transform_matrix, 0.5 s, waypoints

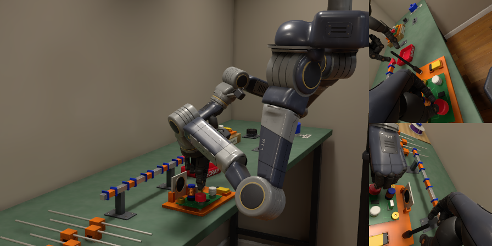R 440 -41 156, -1 2 -100, 71 71 0, 18, tips 15 23 124, 15 70 126, 6 43 74, -10 40 66, -21 39 59. L 368 115 82, 0 0 -100, -19 98 0, 0, tips 15 -37 125, 16 -56 125, 6 -43 74, -10 -41 66, -21 -39 59. Base. Camera -262 1385 533, 47 -86 -19, -88 -48 1
right matrix: -0.708 0.706 -0.013 0.440 0.706 0.708 0.019 -0.041 0.022 0.004 -1.000 0.156; gripper: 0.018; thumb: 0.015 0.023 0.124; index: 0.015 0.070 0.126; middle: 0.006 0.043 0.074; ring: -0.010 0.040 0.066; little: -0.021 0.039 0.059
left matrix: -0.981 -0.192 0.000 0.368 -0.192 0.981 -0.004 0.115 0.001 -0.004 -1.000 0.082; gripper: 0.000; thumb: 0.015 -0.037 0.125; index: 0.016 -0.056 0.125; middle: 0.006 -0.043 0.074; ring: -0.010 -0.041 0.066; little: -0.021 -0.039 0.059
base: 0.000 0.000 0.000

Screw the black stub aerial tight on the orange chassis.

right matrix: -0.720 0.694 -0.001 0.439 0.694 0.720 0.004 -0.041 0.004 0.002 -1.000 0.138; thumb: 0.015 0.024 0.124; ring: -0.010 0.041 0.066
left matrix: -0.981 -0.192 0.000 0.368 -0.192 0.981 -0.004 0.115 0.001 -0.003 -1.000 0.082; index: 0.016 -0.057 0.125; ring: -0.010 -0.041 0.065
